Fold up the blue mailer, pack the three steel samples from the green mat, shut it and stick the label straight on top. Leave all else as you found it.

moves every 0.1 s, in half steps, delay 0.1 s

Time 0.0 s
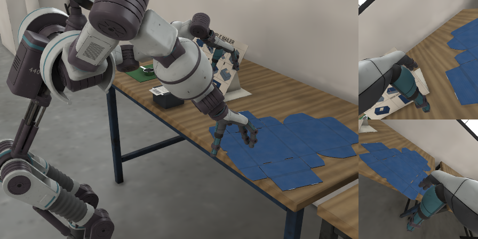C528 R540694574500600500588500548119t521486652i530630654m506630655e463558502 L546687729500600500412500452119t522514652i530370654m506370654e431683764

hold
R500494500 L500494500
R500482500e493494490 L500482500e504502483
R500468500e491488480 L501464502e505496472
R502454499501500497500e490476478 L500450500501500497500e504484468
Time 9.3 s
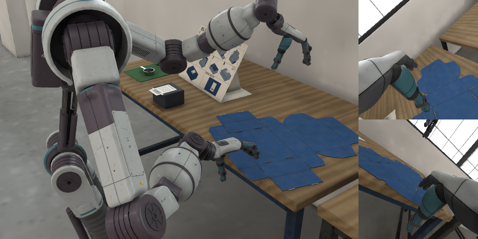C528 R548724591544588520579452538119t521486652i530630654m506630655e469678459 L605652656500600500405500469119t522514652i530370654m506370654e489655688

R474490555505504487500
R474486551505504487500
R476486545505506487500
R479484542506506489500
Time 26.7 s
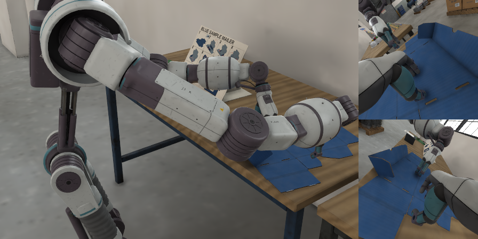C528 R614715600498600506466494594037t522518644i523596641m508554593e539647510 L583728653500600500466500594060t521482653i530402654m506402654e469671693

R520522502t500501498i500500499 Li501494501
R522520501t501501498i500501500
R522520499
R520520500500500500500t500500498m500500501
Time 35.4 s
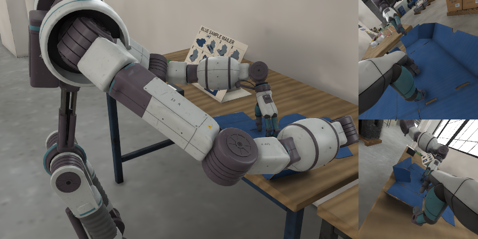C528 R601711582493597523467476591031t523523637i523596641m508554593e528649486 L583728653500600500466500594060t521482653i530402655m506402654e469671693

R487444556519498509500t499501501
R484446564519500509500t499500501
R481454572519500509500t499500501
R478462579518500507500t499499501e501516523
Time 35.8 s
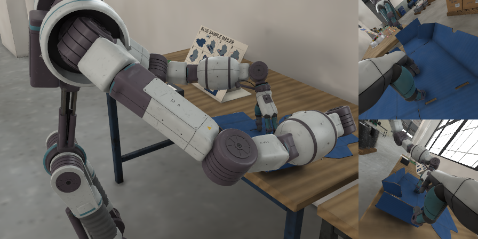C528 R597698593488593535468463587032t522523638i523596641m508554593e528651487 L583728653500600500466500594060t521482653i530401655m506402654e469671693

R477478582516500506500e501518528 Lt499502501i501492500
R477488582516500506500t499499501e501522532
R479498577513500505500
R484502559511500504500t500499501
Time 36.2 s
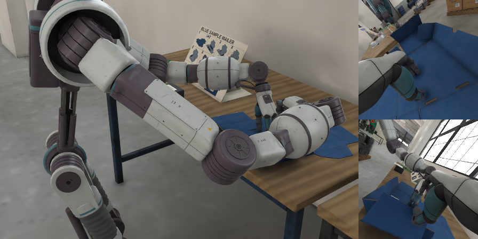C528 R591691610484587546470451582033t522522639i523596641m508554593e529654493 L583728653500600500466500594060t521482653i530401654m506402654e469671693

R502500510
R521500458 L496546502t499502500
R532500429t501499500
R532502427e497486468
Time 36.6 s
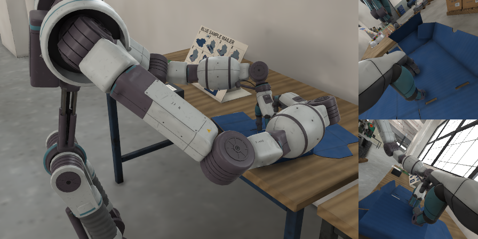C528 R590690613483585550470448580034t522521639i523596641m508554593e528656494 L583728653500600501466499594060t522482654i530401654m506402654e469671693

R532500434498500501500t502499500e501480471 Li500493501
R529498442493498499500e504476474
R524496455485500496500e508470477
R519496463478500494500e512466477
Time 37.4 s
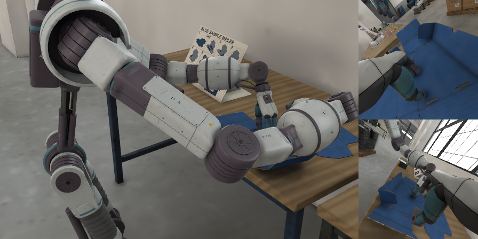C528 R598687590489594533467466588035t524520639i523596641m508554593e530645484 L583728653500600500467500594060t521482653i530402654m506402654e469671693

hold
hold
hold
Rt500498503i499504504 Lt498501500i500492501
Rt502488510i498515511
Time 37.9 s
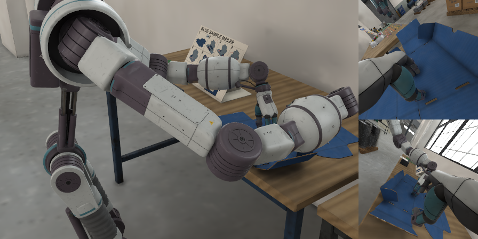C528 R599687589490595530467469589035t524520639i523596641m508554593e530644483 L583728653500600500467500594060t521482653i530402654m506402654e469671693

Rt500477513i498525512
Rt497474508i499525506
Rt498480502i501513501
Rt500490500i501506499
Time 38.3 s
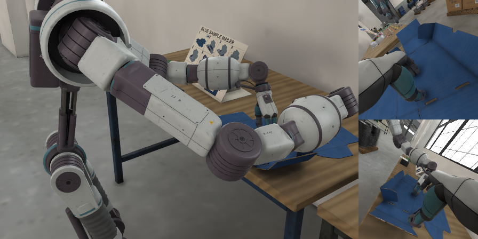C528 R599686589490595530467469589071t523497653i521623654m508554593e530644483 L583728653500600500467500594060t521482653i530402655m506402654e469671693

Rt499496500
Rt499498500
Ri500501500
Lt499501501
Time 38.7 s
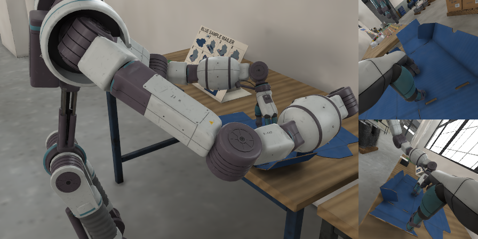C528 R599686589490595530467469589085t522487652i522629653m508554593e530644483 L583728653500600500467500594060t521482653i530402655m506402654e469671693

hold
R505508507498500501500t500505502i500498501 L496540502t499503501i501490501m500498500
R503516527493500499500t500508502i500495502 L496512502t499507500i501486500m500495500
R499526548488500498500t500510502i500492502 L496478500t499513500i501481499m500491500
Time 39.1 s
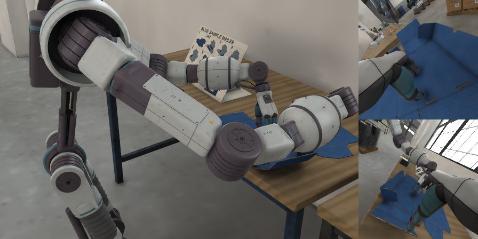C528 R599687590490595530467469589084t522487652i522629653m508554593e530644483 L583728653500600500467500594060t521482653i530402655m506401654e469671693

R496526561487500495500t500511500i500490501 L489448500500494500500t500516499i501479498m500490500
R491522560487500495500t500509500i500491500 L482428504501486497500t501507500i500496499
R485530557485500496500i500493499e518496540 L460446504500478500500t501501500i499506500
R485536557485500496500t499503499i499493499e518498542 L446464502498470501500
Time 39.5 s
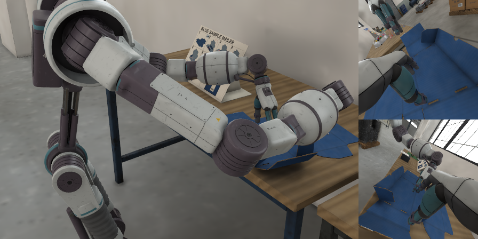C528 R599691600493597521466478591063t522501655i522616655m508554593e534645490 L582717654501600500462500593090t521497653i531381654m506391654e466671697

R492534556487500495500t499506500i499491500e516500543 L442468508498466501500i499505501
R492532558487500495500t500509500i500490500 L442468508498464501500t500499500
R490536557487500495500t500510500i500489500 L440472508499464503500i500501500
R490538552487500495500t500509500i500496500 L438472507499464503500
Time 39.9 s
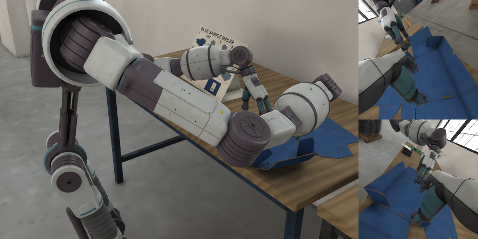C528 R597697612497599511466488593052t521508654i521605655m508554593e538644500 L571708655501600500441500581085t521495653i529389655m506390654e451675705

R491538545489500496500t500508500i500496500 L437472510498464501500
R493542538492500497500t500501500i500496500m500500499 L435480511498464501500
R494550527493500499500t501508499i502486499m500500497 L433494512499466503500
R495554519495500498500t500500499i500499500m500500499 L433506512501466502500
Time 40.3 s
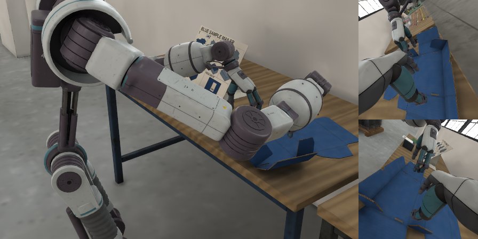C528 R595704622500600503465497594039t521517654i521598655m508554593e540645509 L557702657501600500422501563084t521495653i530390654m506390654e436677710

R498556510t500501500m500500501 L430522515501466502500
R498562505i499506500e493518514 L429536513500468500500
R498562501 L440544513500472500500
R497560499 L455552511501476502500
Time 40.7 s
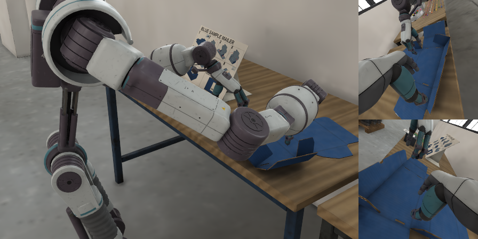C528 R595715624500600501465499594036t521519653i521596655m508554593e539649514 L543704660501600500409501541084t521495653i530390654m506390654e419681712

R497560499 L478562510501482502500
R500554500 L495570509501488502500
R500546500 L507574506500492500500
R499536498 L511570506500494500500
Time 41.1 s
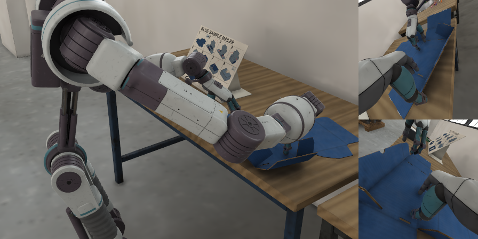C528 R595726625500600501465499594037t522518653i521597655m508554593e537653517 L537716662500600500404500528084t521494653i530390654m506390654e409685709

R498538496 L508550503
Rt498501500
hold
Rt498502500i500501501
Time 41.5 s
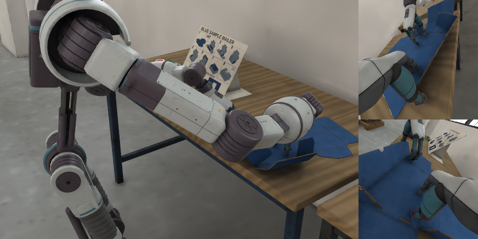C528 R595726625501600501465500594038t522517653i521596654m508554593e537653518 L538725663500600500403500526084t521494653i530390654m506390654e407687706

Ri500502501
hold
R498538496498500501500t498503500 L510500502
L512500503
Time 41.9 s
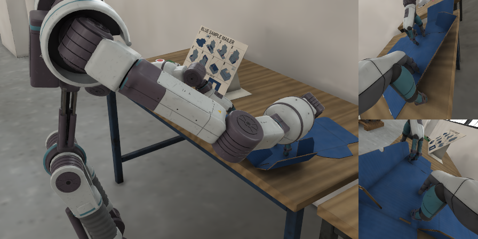C528 R595726625501600501466499594037t522518653i521596654m508554593e537653518 L538726662500600500403500526084t521494653i530390654m506390654e407687706

hold
hold
Rt498503500
Rt498504500i500503501
L511500504
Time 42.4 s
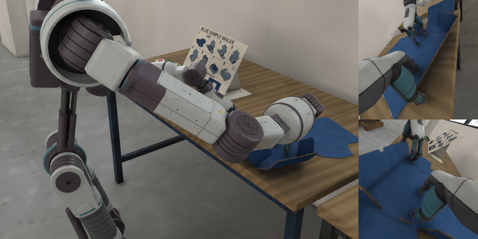C528 R595726625501600501466499594037t521518653i521596654m508554593e537653518 L539726663500600500403500526084t521494653i530390654m506390654e408687705

L529502511
L550506520
Ri501503500 L562508523500502500500
L564508522500506500500
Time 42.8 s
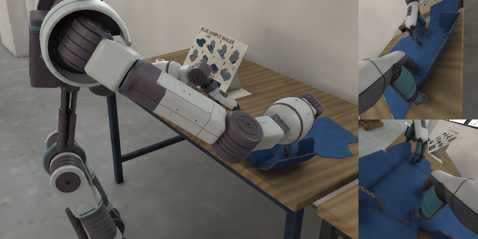C528 R595726625501600501466499594037t521518653i521597655m508554593e537654518 L545726665500600500403500526084t521495653i530390654m506390654e412687705

L565504513500512500500
R499538498t498504500 L564502507500516500500
L562502493500522500500
Ri501502501 L559502476498528501500
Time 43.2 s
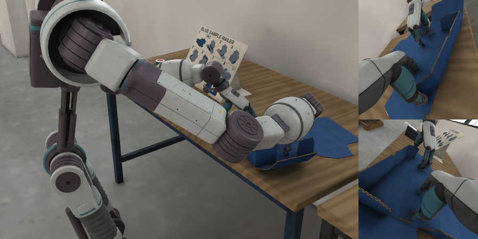C528 R595726625501600501466500594037t522518653i521597654m508554593e537653518 L557726667500600500406500535084t522495653i530390654m506390654e424685705

L553502462498532501500t500499500
L546502450500534500500
L533502440500536500500
L521502434500536500500
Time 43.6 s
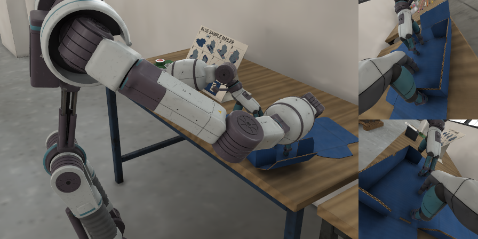C528 R595726625501600501466499594037t522518653i522597654m508554593e537653518 L567726658500600500417500556084t522494653i530390654m506390654e437682704

Ri500502501 L503504431500536500500
L488504431498532501500
Rt497504500 L475504437499528503500
L466506441499524503500
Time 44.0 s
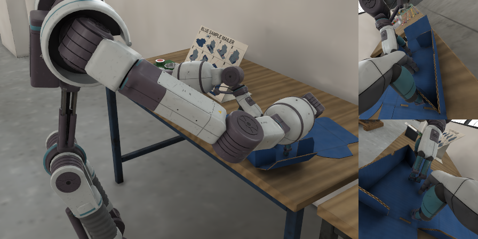C528 R595726625500600501466499594037t522518653i521597655m508554593e537653518 L565726644501600500434500575084t521494653i530390654m506390654e445681701

L461504451500518500500t500499500
L463504466500510500500
L498500496498506501500
L537494525499506503500
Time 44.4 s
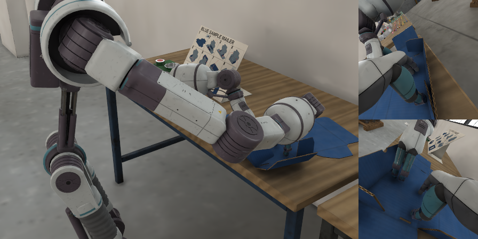C528 R595726625500600501466499594037t522519653i521597655m508554593e537653518 L557726634501600501443500582083t519494653i530390654m506390654e443683700

Rt497504500 L557488545499508503500
L556484550498512501500t501500500
L551476558498514501500
L548468566500514500500
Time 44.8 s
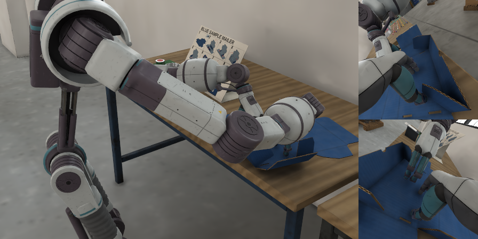C528 R595726624500600501466499594037t522519653i521597655m508554593e537653518 L567723643500600500449500586083t521494653i530390654m506390654e450678701

L539464575500514500500
L528464579498514501500
L518462586498512501500
L512460588497510499500
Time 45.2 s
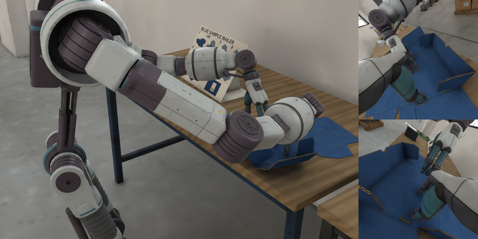C528 R595726624500600501466499594037t522519653i521597655m508554593e537653518 L574714659501600499458501591083t521494653i530390654m506390654e458671705

Rt496504500 L509462590497510499500
L508466588498510501500
L508480558498508501500
L506496524
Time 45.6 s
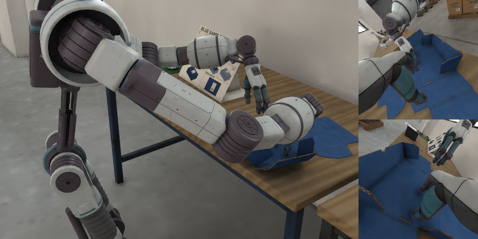C528 R595726625501600501466499594037t522519654i521597655m508554593e537653518 L575705677502600497465504594083t521494653i530390654m506390654e459664711

Rt496504499i500503500 L505506502
hold
hold
Rt497504500
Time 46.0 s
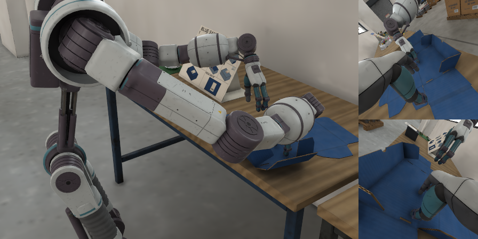C528 R595726624501600501466499594037t521519653i521598654m508554593e537653518 L575705678502600497466504594083t521494653i530390654m506390654e460663712

Ri501502500 L505506502
L503510503
hold
hold
Rt497503500 L504506500
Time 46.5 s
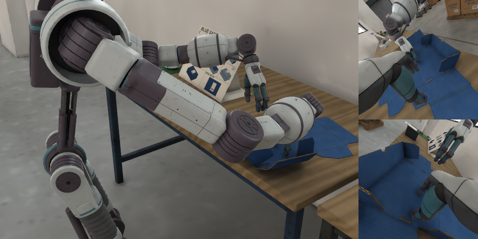C528 R595726625501600500466500594037t522519653i522598654m508554593e537653518 L574706678502600497466504594083t521494653i530390654m506390654e459663712

Ri500501501
Rt498503500
L505506502t500502500i499498500m500504499
Lt500507501i497492501m500525491
Lt500514500i495487500m501544472
Rt499503500 Lt501515499i494489500m502546454
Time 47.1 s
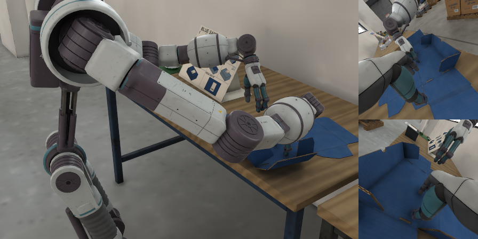C528 R595726625501600501466500594037t522519653i521597654m508554593e537653518 L574706678502600497466504594083t521497654i528386655m506399652e459663712

Ri500501501 Lt500512498i495490498m502527452
Lm501510469
Lm501501488
Ri500502501 Lm500501496
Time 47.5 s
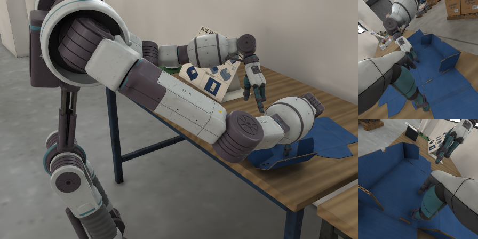C528 R595726625501600501466499594037t522518653i521597655m508554593e537653518 L574706678502600497466504594085t521513652i522371653m508445597e459663712

Rt499504500 Lt500499500i500501500
L509510505t500496501i500504501
Rt500504500 L513516510t500493501i500507501
L516520513498500501500t500491501i500509501
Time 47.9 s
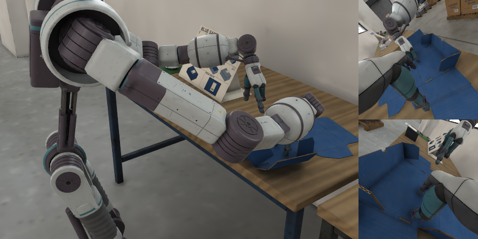C528 R595726625501600501466499594037t522519653i521597655m508554593e537653518 L575706678502600497466504594081t521511653i522374654m508446593e460663712

L516522513t500490501i500510501
L516520513t500490500i500509500
L516520513t500489500i500510500
Ri500503500 L518520512t500490500i500510500
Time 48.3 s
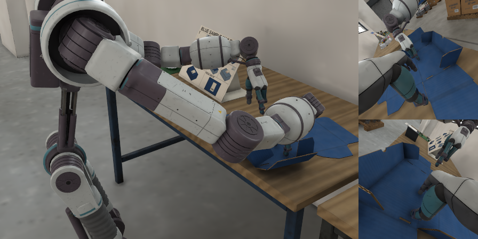C528 R595726625500600501466499594037t522519653i521597655m508554593e537653518 L577710680502600496466504594061t522498654i522387655m508446593e462663710

L516522511498500501500t500492499i500510495
L516522511t501491493i501510489
Ri500502500 L516522513t501490486i500505492
L516520513499500498500t501494491i501504492
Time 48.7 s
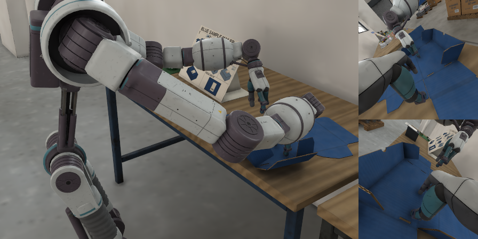C528 R595726625501600501466499594037t522519653i521597655m508554593e537653518 L580713682501600495466505594040t522485649i523402646m508446593e464662709

L516520513t500500497
Rt500503500 L516520513t500499497i500501499
L516520513498500501500t499499496i500500499
L516520511t500499497
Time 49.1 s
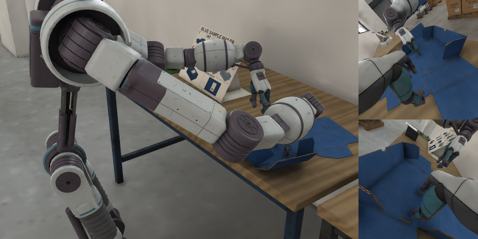C528 R595726625501600501466500594037t522519653i522597654m508554593e537653518 L582716685502600494466506594035t523480641i523404642m508446593e466662707

L516522511
L516522513
L516522513
L516520511
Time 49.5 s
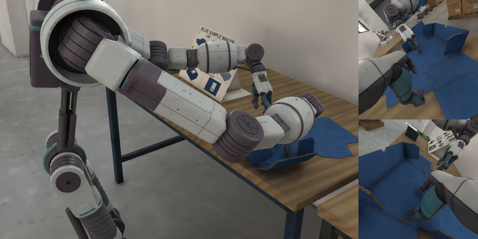C528 R595726625501600501466500594037t522519653i522597654m508554593e537653518 L585720687502600494466507594034t523480639i523404641m508446593e470661705

L516520511497500499500
L514522511
L512526508
L510532502
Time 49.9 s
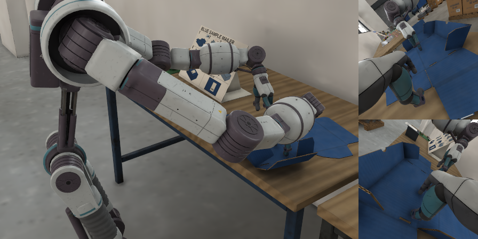C528 R595726625501600501466500594037t522519653i522597654m508554593e537653518 L587723689503600492466508594034t523480639i523404641m508446593e473660703

Rt501503500 L506536499
L504538500
L505540502
Ri499501501 L507530495
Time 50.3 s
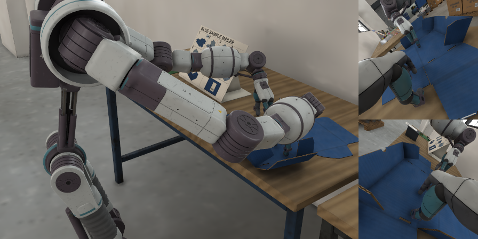C528 R595726625501600501466500594037t522519653i522597654m508554593e537653518 L587729689503600492466508594034t523480639i523404641m508446593e474661701

L508516488
L510510483
L510508483
L508508488
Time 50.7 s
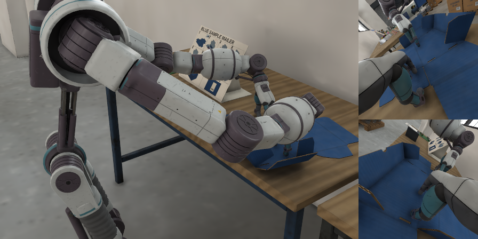C528 R595726625501600501465499594037t522518653i521597655m508554593e537653518 L588731686503600493466508594034t523480639i523404641m508446593e476661699

Ri500502500 Lt501499500
hold
Rt501504500i500503500 L506510498
hold
Ri500503501 L507502495t501498500
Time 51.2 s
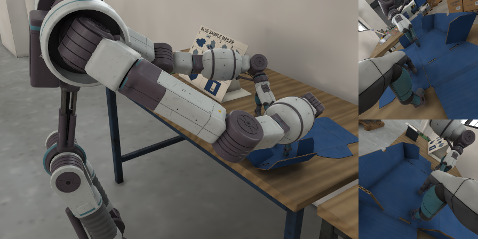C528 R595726625501600501465499594037t522518653i521597654m508554593e537653518 L589731686503600493466507594035t523481639i523404641m508446593e476661698

L505494491
L507478491493500499500
Rt501504500 L507462491485500496500t501496498
L508454488474500491500t501495498
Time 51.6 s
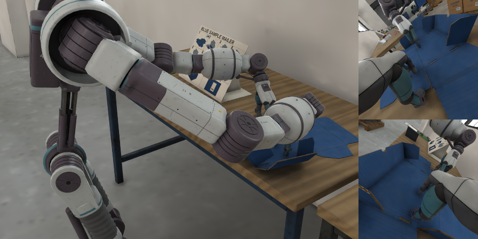C528 R595726625500600501465499594037t523518653i522597655m508554593e537653518 L589729685503600492466509594037t523483641i523404641m508446593e475661699

L509458485467500490500t500494497
L509462481464500487500t500494497
Rt501505500 L511464476462500488500t500494497
L513472470462500488500
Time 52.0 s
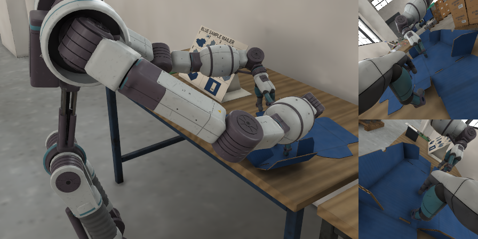C528 R595726625501600501465499594037t523518653i522597655m508554593e537653518 L590718684511596473467529590035t523481639i523404641m508446593e473662700

L515474469462500488500
L517480464469500489500
L519482459477500492500t500500501e509506481
L523492453490498498500t500501502e503508486
